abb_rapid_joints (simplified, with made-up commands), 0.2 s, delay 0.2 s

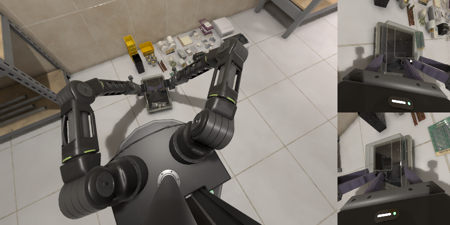R joints 46 66 19 99 -24 -2 -16, 547 -234 120, 43 35 -83, 1 -92 -38, 70. L joints -5 85 9 75 -2 4 -15, 572 -121 120, 24 -48 -84, -37 -85 38, 70. Torso joints 55. Camera 22 -26 1037, 32 -16 -93, -44 -90 0
T_ROB_R: MoveAbsJ [45.8,66.3,19.1,98.5,-24.3,-2.3,-16.3], v10, fine, tool0;
T_ROB_R: g_MoveTo 70.2;
T_ROB_L: MoveAbsJ [-5.1,85.4,8.5,75.4,-1.6,4.1,-15.2], v10, fine, tool0;
T_ROB_L: g_MoveTo 70.3;
Set_torso [54.5];

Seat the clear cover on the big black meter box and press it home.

T_ROB_R: MoveAbsJ [47.9,69.4,21.5,96.6,-25.9,-0.9,-17.6], v80, fine, tool0;
T_ROB_R: g_MoveTo 68.3;
T_ROB_L: MoveAbsJ [-3.1,88.0,11.0,73.3,-2.7,4.9,-16.9], v60, fine, tool0;
T_ROB_L: g_MoveTo 68.3;
Set_torso [53.7];
